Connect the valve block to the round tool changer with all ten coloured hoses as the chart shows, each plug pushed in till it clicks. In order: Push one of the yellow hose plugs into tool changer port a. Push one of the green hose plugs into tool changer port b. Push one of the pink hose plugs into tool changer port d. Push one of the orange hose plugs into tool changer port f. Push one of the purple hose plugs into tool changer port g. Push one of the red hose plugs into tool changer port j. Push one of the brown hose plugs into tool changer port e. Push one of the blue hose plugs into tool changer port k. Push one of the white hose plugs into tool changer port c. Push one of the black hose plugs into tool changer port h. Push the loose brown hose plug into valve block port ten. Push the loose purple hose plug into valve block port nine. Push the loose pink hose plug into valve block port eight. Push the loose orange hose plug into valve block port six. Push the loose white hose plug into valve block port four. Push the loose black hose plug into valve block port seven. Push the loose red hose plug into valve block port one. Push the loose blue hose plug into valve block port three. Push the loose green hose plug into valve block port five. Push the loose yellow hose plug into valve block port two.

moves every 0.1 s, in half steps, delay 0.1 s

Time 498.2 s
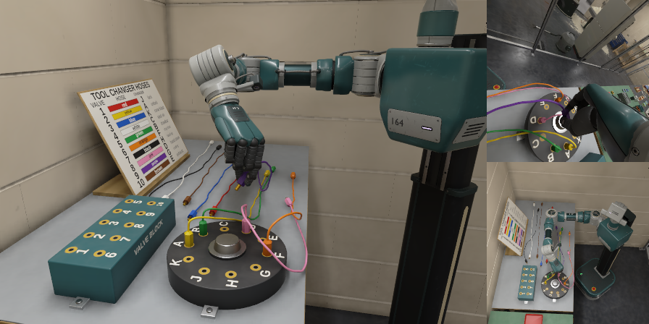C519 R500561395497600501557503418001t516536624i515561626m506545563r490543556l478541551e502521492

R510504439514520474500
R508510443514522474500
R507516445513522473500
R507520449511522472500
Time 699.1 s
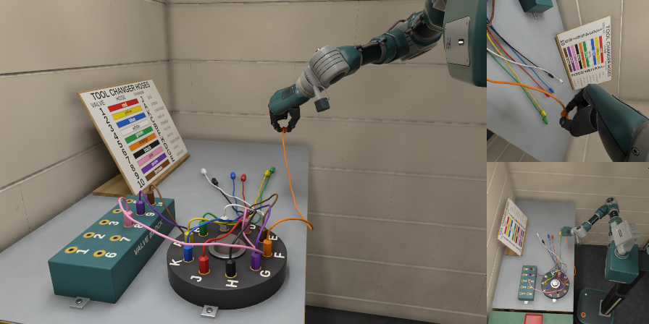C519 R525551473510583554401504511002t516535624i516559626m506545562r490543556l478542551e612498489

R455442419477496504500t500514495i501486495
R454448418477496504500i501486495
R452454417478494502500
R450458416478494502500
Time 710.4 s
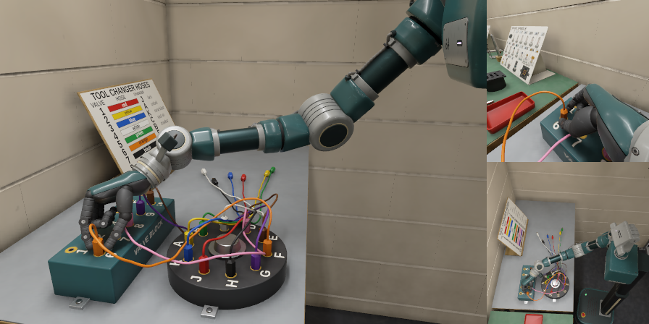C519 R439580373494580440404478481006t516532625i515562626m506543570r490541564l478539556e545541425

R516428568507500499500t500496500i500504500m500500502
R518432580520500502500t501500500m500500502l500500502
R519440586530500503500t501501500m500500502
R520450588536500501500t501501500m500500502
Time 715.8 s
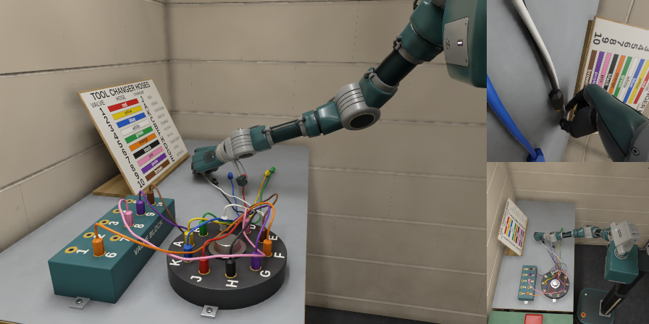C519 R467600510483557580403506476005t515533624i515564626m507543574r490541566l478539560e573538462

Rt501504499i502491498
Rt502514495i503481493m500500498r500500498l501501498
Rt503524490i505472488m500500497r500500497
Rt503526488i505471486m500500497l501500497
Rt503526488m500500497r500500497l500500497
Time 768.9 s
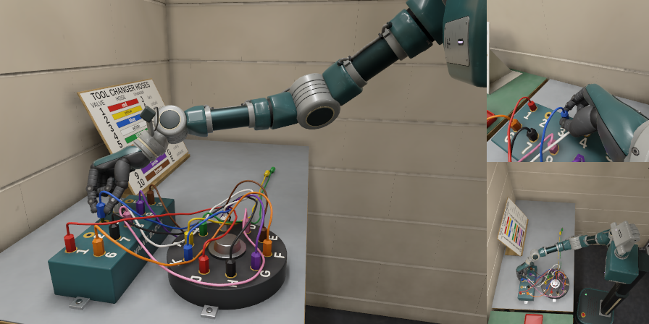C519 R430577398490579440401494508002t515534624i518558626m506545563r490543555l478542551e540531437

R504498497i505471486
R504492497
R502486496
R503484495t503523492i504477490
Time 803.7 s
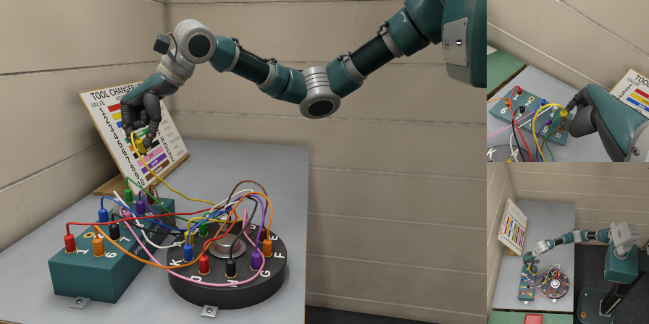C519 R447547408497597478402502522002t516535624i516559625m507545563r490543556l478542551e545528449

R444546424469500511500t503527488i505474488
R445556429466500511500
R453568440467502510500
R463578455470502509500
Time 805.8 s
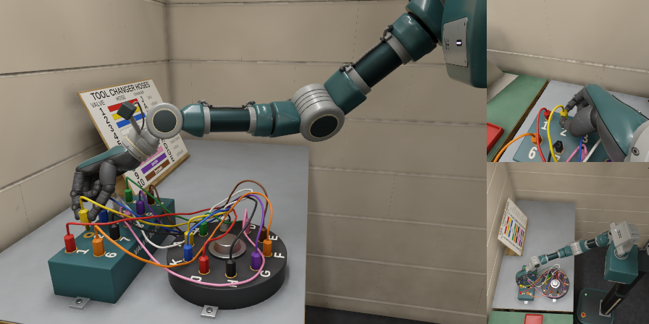C519 R429574385487582444403500522002t517535624i516560626m507545562r490543555l478542551e540536427

hold
hold
R501504503498500504500
R499508506497500505500
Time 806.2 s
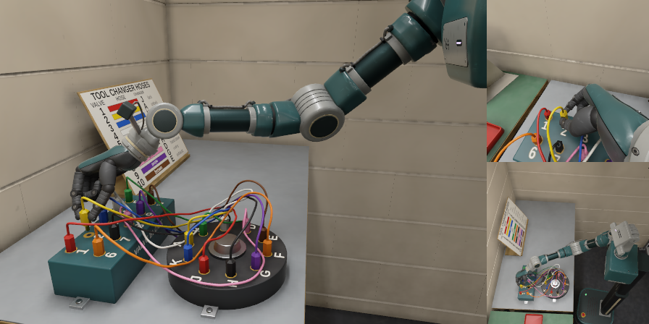C519 R428574385487582444402499522003t516534625i517559626m507545563r490543555l478542551e541536427

R501510507
R502508501
R501508498
R502510496
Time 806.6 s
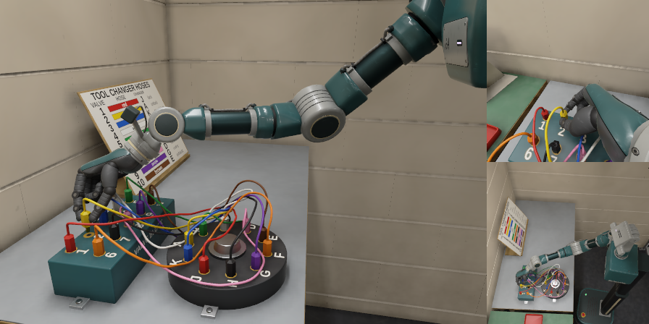C519 R428576387485581443403498522003t516534625i517559626m507545563r490543555l478542551e541536427

R502512496
R502514496t501515495i502484494
Rt501518494i502481493
R503506499t501521492i503478491
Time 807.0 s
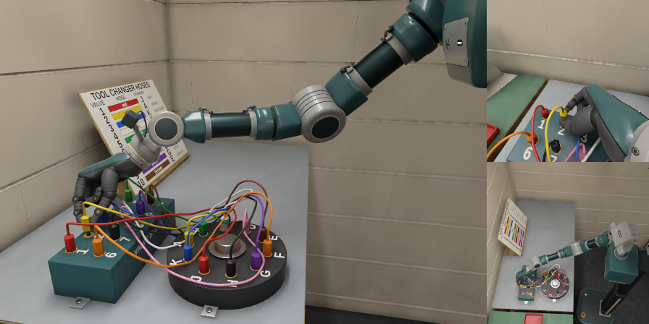C519 R428578386485581443403498522003t516534625i517559626m507545563r490543555l478542551e541536426

Rt501524491i504476490
R503506499498500499500t502526489i505474488
Rt502529487i505471486
hold
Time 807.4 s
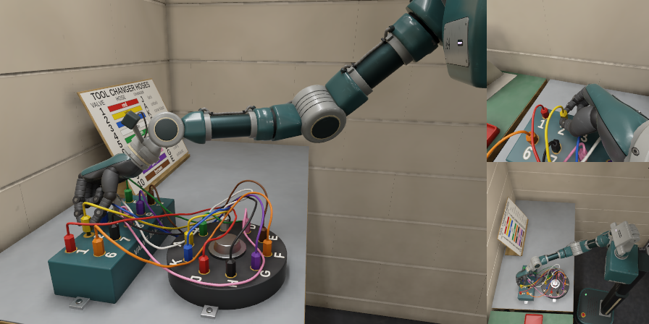C519 R428578386485581443403498522002t516534625i517558626m507545563r490543555l478542551e541536426

hold
R504512497
R505518498
R506522501
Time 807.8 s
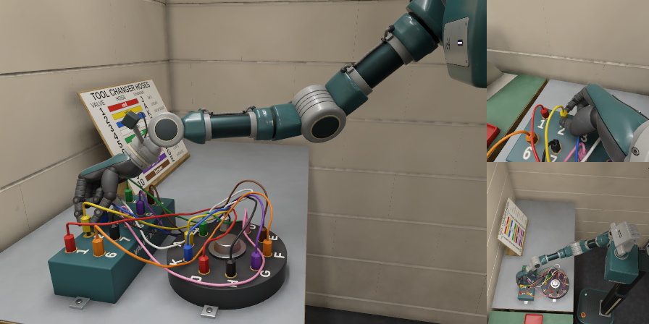C519 R428578387485580443403498522002t516535624i516558626m507545563r490543555l478542551e541536426

R506524501
hold
hold
R504508497500500500500t502528488
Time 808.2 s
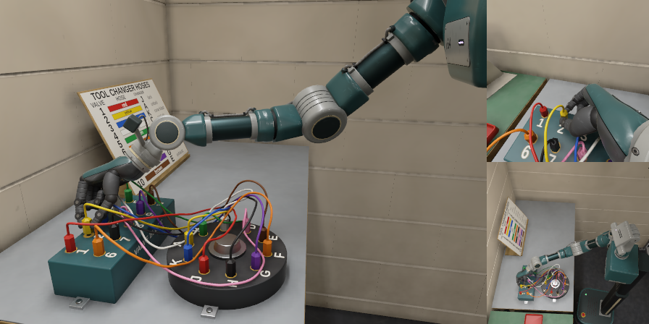C519 R428580387485580442403497522001t516535624i516558626m507545563r490543555l478542551e541537426

R502500496t501520492i503479491m499500502r499500503l500499502
R502500496t500505498i501495497m499499504r500499504l500499503
R504500497500500500500t499494500i499506500m500497508r500496508l501498507
R503498495505500498500t499493500i499507500m500499509r500498509l500498504
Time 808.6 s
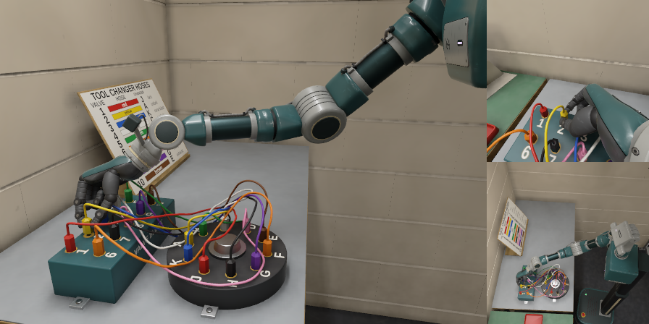C519 R428579387485581443402497522003t516534624i516559625m506544566r490542557l478541553e541537426

R501498494511500497500t499493500i499507500m500500508r500499509
R499498490514500496500t500497500i500504500m499502506r500501507l500500502
R500498488515500494500i500501500m499501505r500500505
R500498488515500494500r500501505
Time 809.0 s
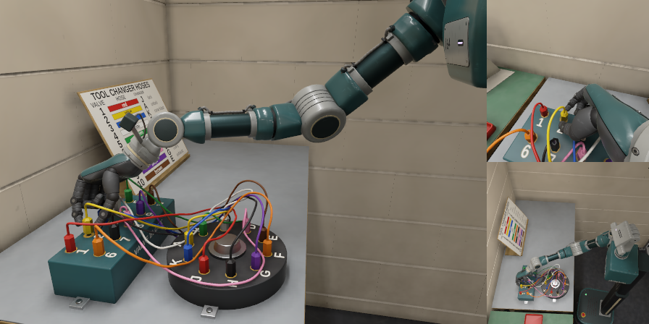C519 R428579386487585450403498522013t515527624i515567625m506544575r490540565l478540557e540535425

R499496490512500495500i500499500m500500502l501500501
Rl501499501
hold
Rm500500499r499501501
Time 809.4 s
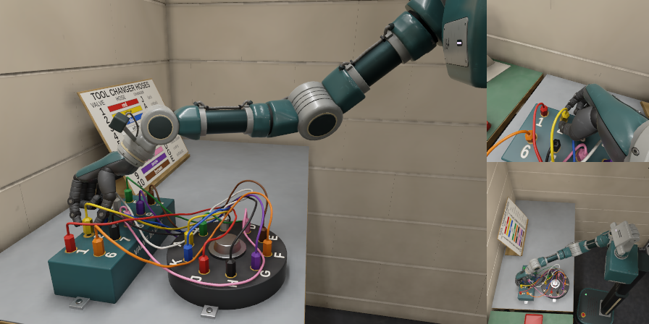C519 R428579386489589455403499523013t515527624i515566625m506544577r490540568l479540559e538534424

Rt500504500i500495500m500500497r500501499
Rr500500498
Rt500504500i500495500
Rt500504500i500495500
Rt500504500i501495500
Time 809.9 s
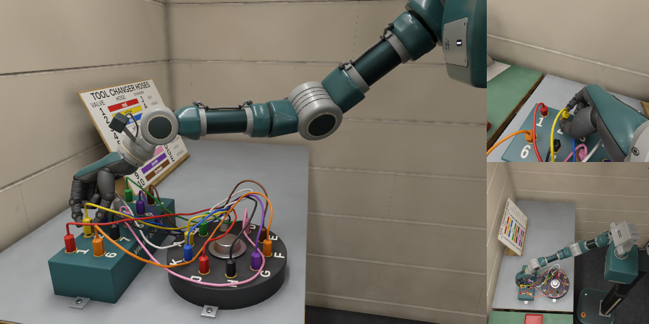C519 R428579386489589455403499523006t515531624i516561626m506544575r490540566l479539559e538534424

Rt500499500
Rt501513496i502486495m500500498r500500499l500500499
Rt503526490i505473488m500500497r500500497l500500498
Rt504536484i507466481m500500497l500500497
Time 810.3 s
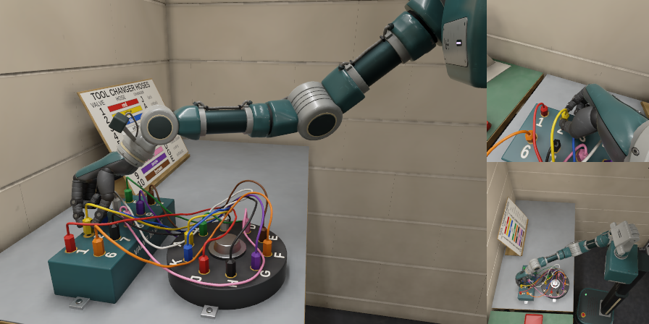C519 R428579386489589455403499522003t515532624i516557626m506544573r490540565l479539559e538534424

Rm500500497r500500497
Rm500500497r500500497l501501498
Rm500500497r500500497l501501498
R502502496t505535483i507466481m500500497r500500497l501501498
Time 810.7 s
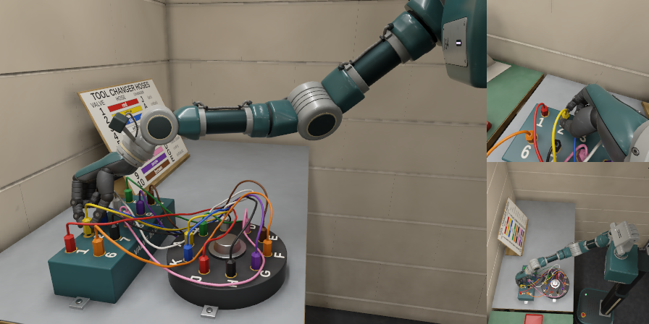C519 R428579386489589455403499522002t514534624i516557625m506544570r490540561l479540555e538534424

R504506497
R505514498m500500497r500501497l500500498
R506522501e499498502
R506530501m500500497l500500498
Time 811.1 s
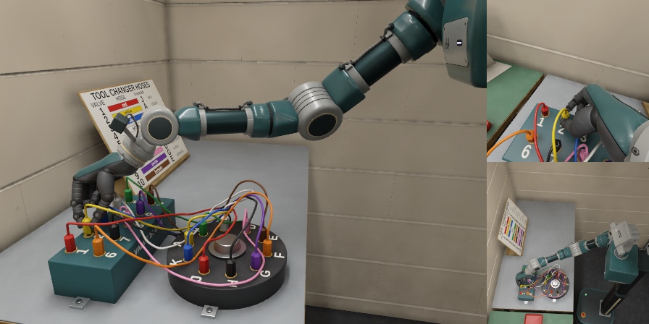C519 R428579386488588455402499522001t515534624i516557626m506544566r490541558l479540553e538534424

R508534502m500500497r499501498l500501499
R509538500502500496500
R509542500
R509538500m500501499r500502500l500501499
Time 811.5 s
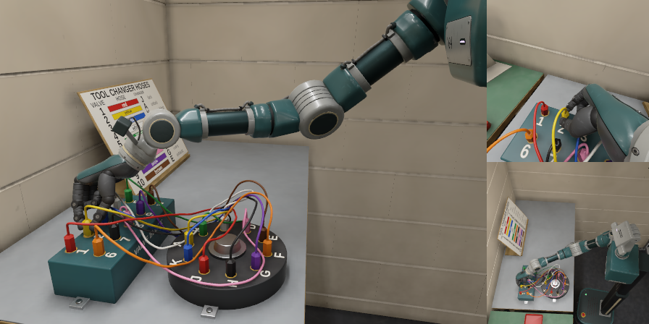C519 R428581386488588455402498522001t516535624i516557626m506544563r490542556l478541551e538534424

hold
hold
R505518498501500498500t503531486i506468484m500500501r500500501l500500501
R502502496500500500500t501517494i503483493m500498504r500497503l501499504
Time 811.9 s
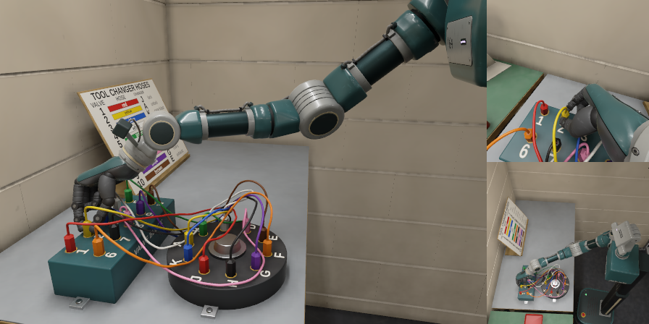C519 R428581386488588455402497522002t516535624i516558626m506545563r490543555l478542551e538534424

R502500496t500500499i500501498m500499506r500496507l501498506
R504498497t499499500i499502499m500499506r500498510l501498506
R506480506t499494501i498508500r500500509l500499503
R508456518t500492500i498510500m500500502r499501507l500500502
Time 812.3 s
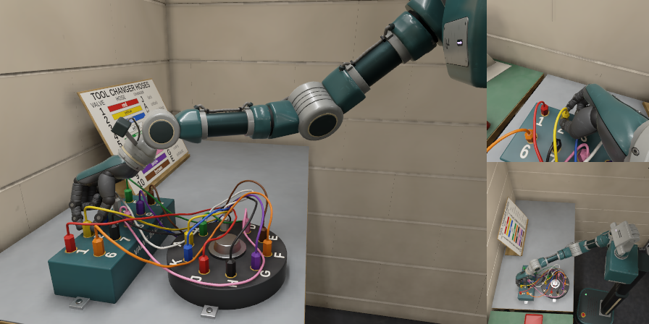C519 R428580386488589455402498522005t515532624i516561625m506544569r491540562l479540557e539535424

R511434531t500493500m500500502r499500505l500500502
R512414536t500497500i499502500m500500502r500500501
R514406537i500499500m500500502r500500499
R514406537t500501500m500500502l500499501
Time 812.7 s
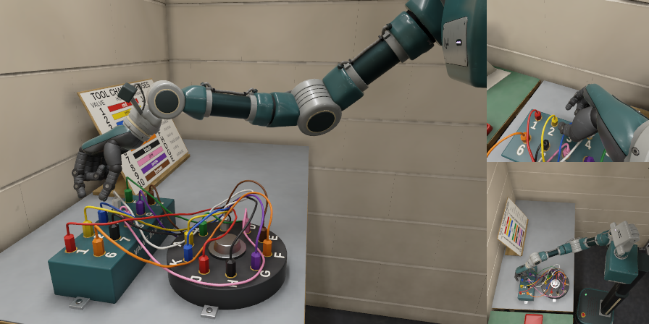C519 R430564393487588455403497522016t515525624i515569625m506544571r490540568l478540559e540534431

R511406538m500500502e492470544
R511406538m500500502
R511408538
R511414534
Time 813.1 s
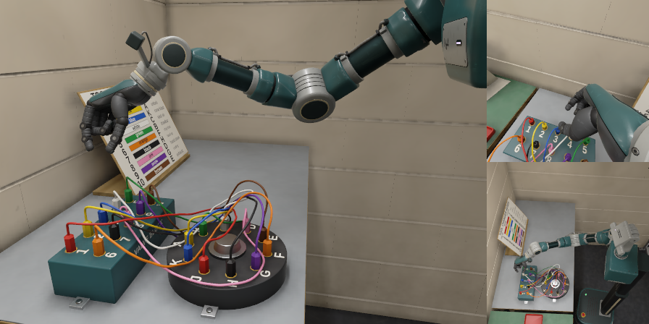C519 R432544402487588455403497522015t515526624i515568625m507543574r490540566l478539560e540528441

R509430525
R507450517
R505474507
hold
